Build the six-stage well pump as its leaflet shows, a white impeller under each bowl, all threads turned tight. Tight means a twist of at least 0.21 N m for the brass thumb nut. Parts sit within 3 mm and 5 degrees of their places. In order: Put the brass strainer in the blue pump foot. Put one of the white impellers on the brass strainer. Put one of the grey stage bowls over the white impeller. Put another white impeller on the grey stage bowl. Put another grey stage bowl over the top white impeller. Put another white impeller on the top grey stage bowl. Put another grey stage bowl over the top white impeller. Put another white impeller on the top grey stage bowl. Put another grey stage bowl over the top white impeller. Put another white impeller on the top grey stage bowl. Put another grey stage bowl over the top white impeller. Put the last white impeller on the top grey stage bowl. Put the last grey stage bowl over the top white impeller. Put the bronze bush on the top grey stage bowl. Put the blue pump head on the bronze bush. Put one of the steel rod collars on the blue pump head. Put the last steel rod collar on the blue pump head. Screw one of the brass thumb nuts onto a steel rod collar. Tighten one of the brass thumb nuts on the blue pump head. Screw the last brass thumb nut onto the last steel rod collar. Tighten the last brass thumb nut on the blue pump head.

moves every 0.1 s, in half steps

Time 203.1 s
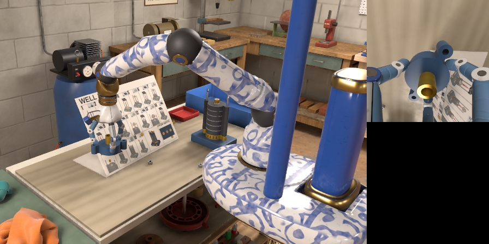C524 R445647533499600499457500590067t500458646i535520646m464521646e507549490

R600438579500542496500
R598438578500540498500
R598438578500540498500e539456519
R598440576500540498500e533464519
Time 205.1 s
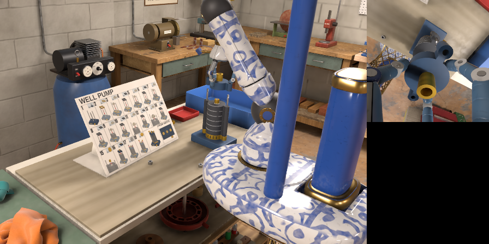C524 R544610613500600499566501576067t500457646i534520646m463520646e529532535

hold
Ri483488495
hold
hold
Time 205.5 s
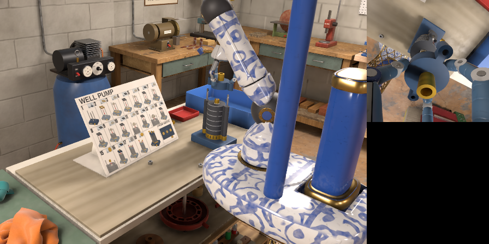C524 R545610613500600500566500575067t500457646i534520646m463520646e529532535

hold
hold
R496500496
R495504494
R495504494
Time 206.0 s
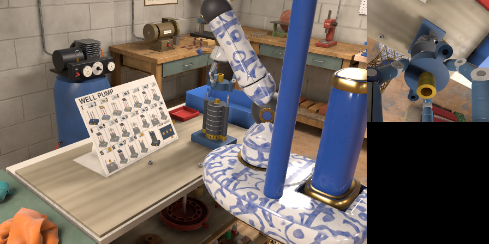C524 R544611613500600500566500576067t500457646i534520646m463520646e529532535

R495504494
R495504494
R495504494
R495504494
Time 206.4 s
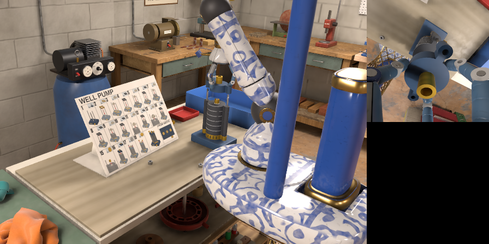C524 R543613612500600500566500576067t500457646i534520646m463520646e528532534

R496504496
R498506496
R498506498
R498508500
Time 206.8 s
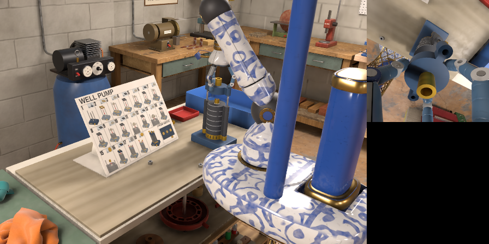C524 R542615611500600500566500575067t500457646i534520646m463520646e528532533

R500504500
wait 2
R500496500
hold
R500504500
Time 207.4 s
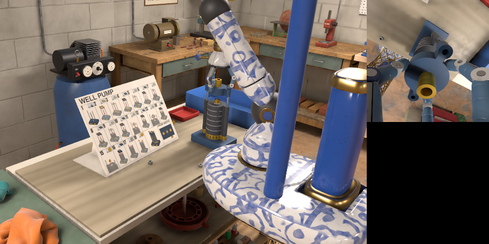C524 R542616611500600500566500575067t500457646i534520646m463520646e527533534

R500516498
R500530498i484487495
R500540500
R500540500
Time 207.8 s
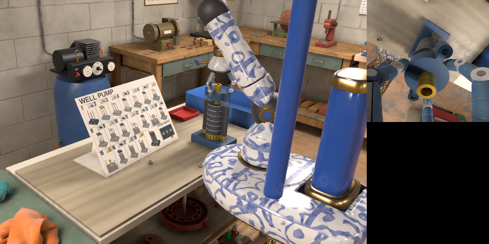C524 R542622611500600500566500575067t500457646i535520646m463520646e526534536

R500528500e487512509
R500518498t500509499i491494498m510493498
Rt500501500i499500500m499500500
R500500500t500499500i501501500
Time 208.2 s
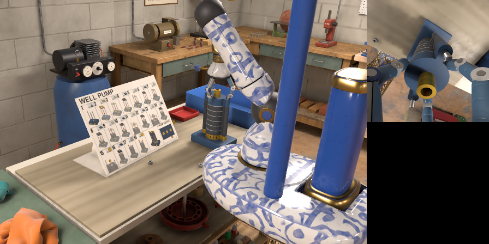C524 R542627611500600500566500575069t500456647i535520646m463521647e524536537

Rt500499500i501501500m499501500
Rt500498500i502501500m499501500
Rt500498500i502501500m498501500
Rt500493500i507504500m494503500
Rt500495500m495503500
Rt500497500
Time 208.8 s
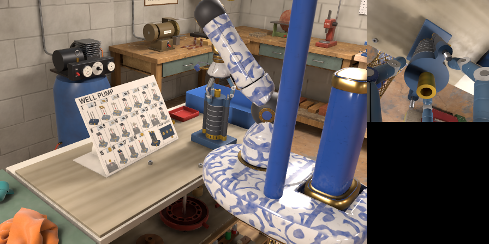C524 R542627611500600500566500575082t500450647i541524647m457524647e524536537

R500498498m499501500
R500484498
R500466500t500502500i498499500m502499500
R500442500t500508500i493496500m507496500
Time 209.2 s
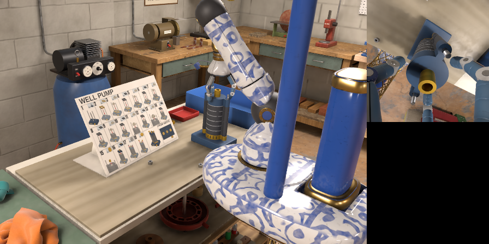C524 R542624611500600500566500575084t500450647i543525647m456525647e525535536

R498426498t500512500i490494500m511494500
R491434491t500512500i490494500m511494500
R479458484t500512500i490494500m511494500
R462494473500498500500t500512500i490494500m511494500
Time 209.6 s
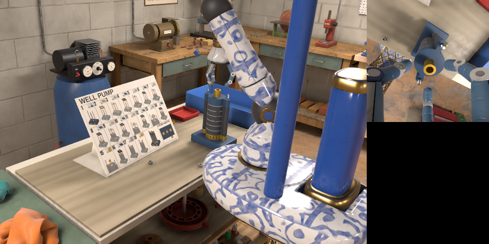C524 R540611609500600500566500576059t500463647i532519647m468518647e528531531

R447530461500496500500t500513500i490494500m511494500e479504464
R434554450500494500500t500511500i490494500m510494500
R424568444t500506498i492495497m508496497
R421572439500496500500t500502500i499499500m501499500
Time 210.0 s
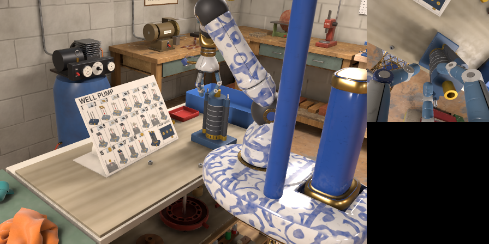C524 R529619601500600500563500577034t500476647i522513647m478512647e523532522

R421574439498494500500t500502499i498499499m502499499
R421574439t500511496i488493495m512493495e465524463
R421574439500496502500t500501501i500500501m500500501e463528463
R421574439500494502500t500502500i497499500m503499500
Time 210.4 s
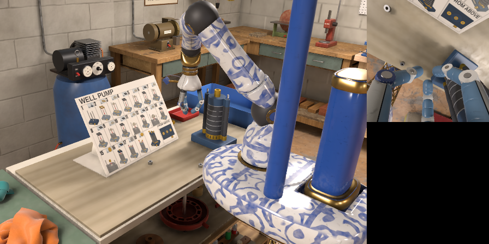C524 R510637587500600500561500579017t500483644i514508643m486508643e516537514

R423572439500494502500t500495502i505503503m495503503
R423574441500494502500t500497501
R421574439
R421572439500496500500e461544467
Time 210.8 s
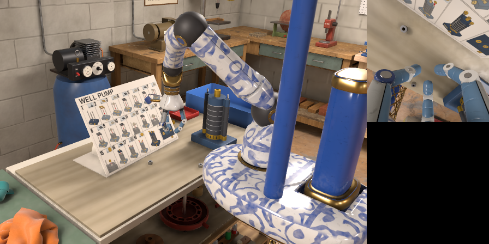C524 R496650576500600500558500582026t500479646i518511646m482510646e509544508

R421572441500494502500e461548467
R428570446500494502500
R441564457
R464552473500498502500
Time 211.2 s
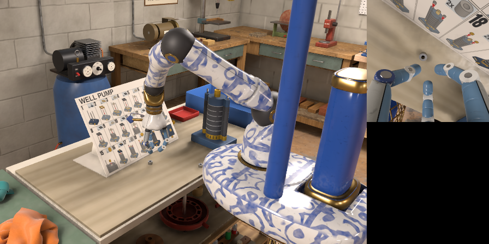C524 R480667563501600500555500584027t500478647i519511646m482511646e501554502

R483540489
R496524498
hold
hold
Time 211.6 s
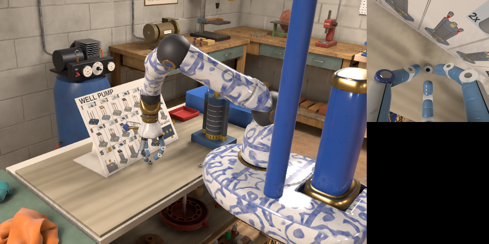C524 R478673561500600500555500584027t500478647i519511646m482511646e499558503

hold
hold
R500510502
R500520502
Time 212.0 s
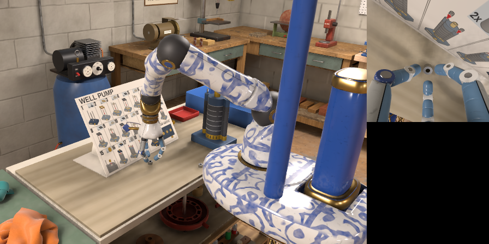C524 R478674561500600500555500584027t500478647i519511646m482511646e499558503

R500522500
R500516500t500503500i498499500m502499500
R500512500t500505500i496498500m504498500
R500510500t500505500
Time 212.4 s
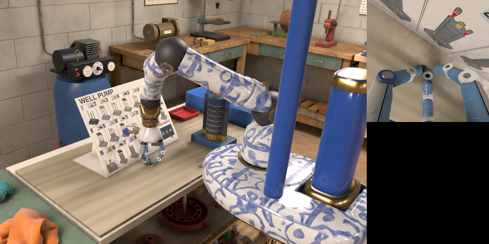C524 R478678561500600500555500584022t500481647i517510646m484510646e498560504

Rt500505500i496498500m504498500
Rt500505500i496498500m504498500
Ri496498500m504498500
Rt500503498i497498498m503498498
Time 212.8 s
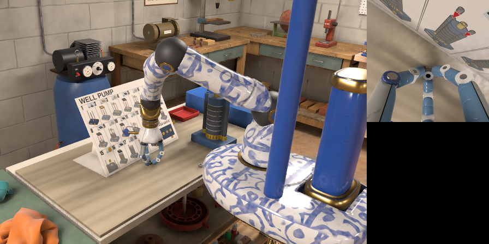C524 R478678561500600500555500584015t500485647i514508647m487508647e497560505

R502498502t500505497i493496496m507495496
R502482502t500508496i490494494m510493494
R502462502m510494495
R509436509e521466486
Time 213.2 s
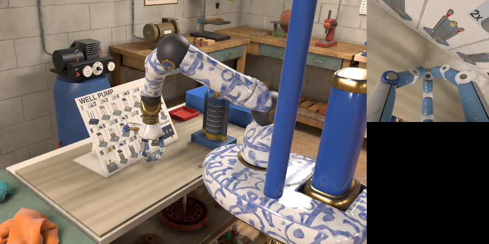C524 R478673562500600500555500584013t500486646i513508646m488507646e499558504

R522416520500502500500m509495495e529456488
R541408540500504500500t500507496
R557408557500504498500
R567410568500506498500
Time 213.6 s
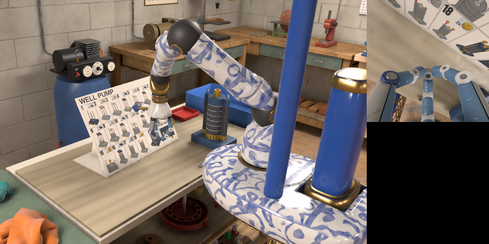C524 R487654571499600500556500583013t500486646i513508646m488507646e506548505

R569410568500506498500
R569410566500506498500e534464531
R567412566500506498500e530470531
R569412568500506498500e529472535
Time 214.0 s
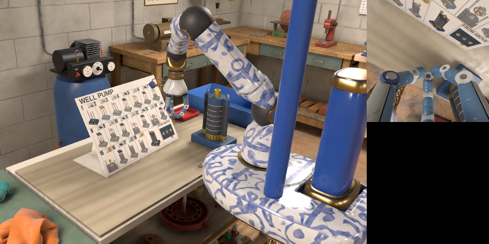C524 R499638583499600500560500580013t500486646i513508646m488507646e513539511

R568412570500506498500e531476539
R572418572500506500500e528482545
R576426575500506500500
R580438579500506498500
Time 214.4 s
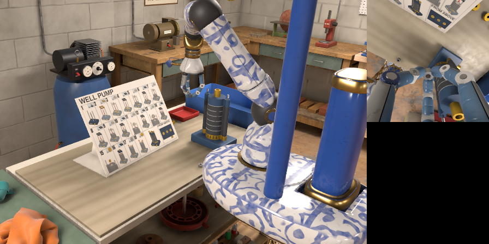C524 R514621598499600500563500578013t500486646i513507646m488507646e520534520

R582452581498506498500
R580468579
R572482572500502500500
R554492553502502500500e508514549
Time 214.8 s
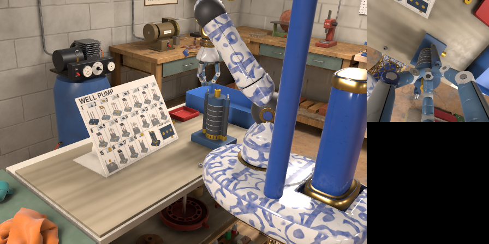C524 R530613614500600499565501576013t500486646i513507646m488507646e524535535

R535498535
R517500517
hold
hold
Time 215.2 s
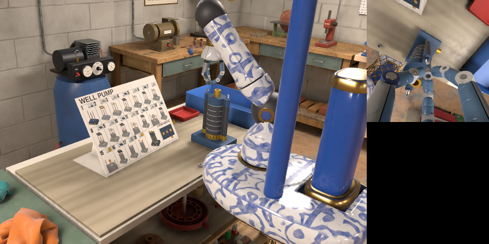C524 R535613619500600500566500575013t500486646i513507646m488507646e525537539

hold
hold
hold
R498502500
R496506500
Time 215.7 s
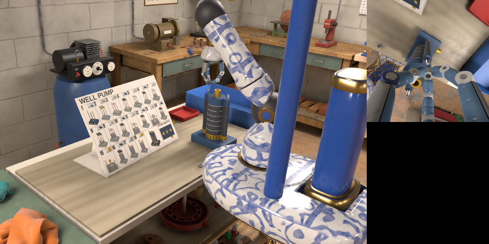C524 R534613619500600500566500575013t500486646i513507646m488507646e525537539

R496510500
R496510500
R494510501
R494510501
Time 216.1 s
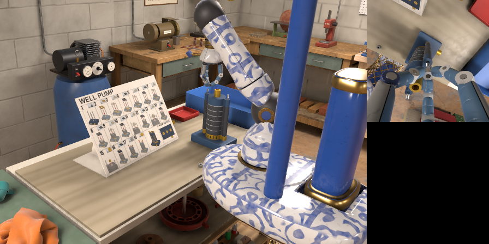C524 R534615619500600500566500575013t500486646i513507646m488507646e524538539

R496510502
R498510500
R498510500
R498510500
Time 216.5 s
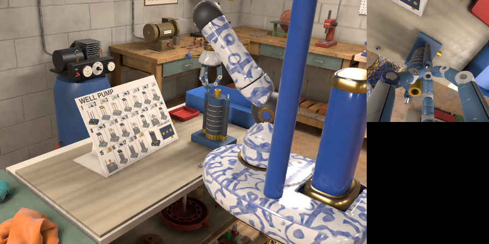C524 R533618619500600500566500575013t500486646i513507646m488507646e523538540

R498510500t500507497i491493495
R500508500
R500506500
hold
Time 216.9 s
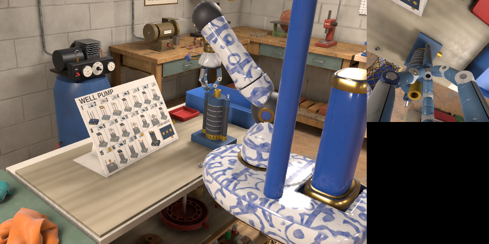C524 R533619619500600500566500575013t500486646i513507646m488507646e523539540

hold
hold
R500506500
R500512500
R500516500
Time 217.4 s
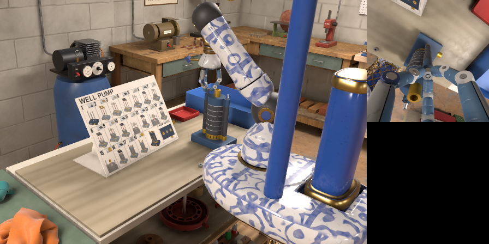C524 R533621619500600500566500575013t500486646i513507646m488507646e523539540

R500514500t500505498i493496497m506496497
R500510500t500502499i498499499m502499499
Rt500499500i501500500m499500500
Rt500499500i501500500m499501500
